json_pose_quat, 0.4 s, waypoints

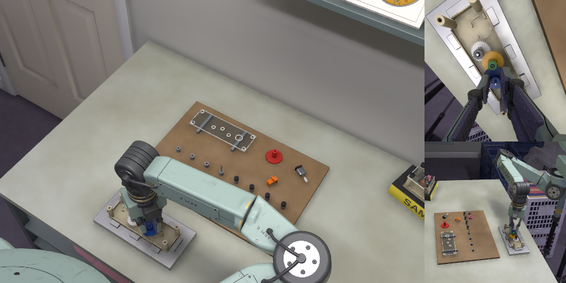R 497 216 60, 1 1 -100, 93 -37 0, 17. Base. Camera 148 -277 1148, 46 40 -80, 66 -75 1
{"arm": {"position": [0.497, 0.216, 0.060], "rotation": [0.002, -0.827, -0.562, -0.005], "gripper": 0.017}, "base": [0.000, 0.000, 0.000]}

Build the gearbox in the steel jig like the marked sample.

{"arm": {"position": [0.499, 0.215, 0.082], "rotation": [0.002, -0.830, -0.558, -0.004], "gripper": 0.021}}
